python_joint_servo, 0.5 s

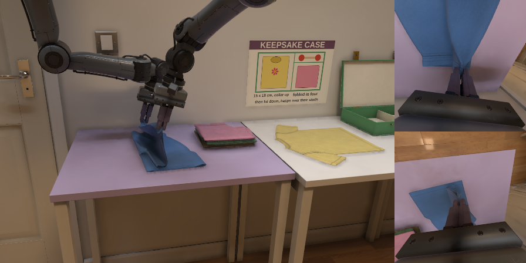R joints 68 24 -113 105 -59 -11 103, 269 -67 143, -26 13 -96, -86 43 29, 4. L joints 3 7 -24 85 27 -104 59, 369 197 79, -26 13 -96, -86 43 29, 9. Torso joints 768. Base. Camera -261 -843 455, 62 71 -33, 76 -66 1
right.servo_j([1.189, 0.426, -1.970, 1.828, -1.034, -0.187, 1.802])
right.gripper.move(0.004)
left.servo_j([0.053, 0.118, -0.426, 1.488, 0.476, -1.807, 1.029])
left.gripper.move(0.009)
torso.move(0.768)
base.move(0.000, 0.000, 0.000)

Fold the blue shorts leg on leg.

right.servo_j([1.205, 0.375, -1.963, 1.984, -1.090, -0.275, 2.005])
right.gripper.move(0.002)
left.servo_j([-0.022, 0.160, -0.418, 1.608, 0.489, -1.826, 1.019])
left.gripper.move(0.008)
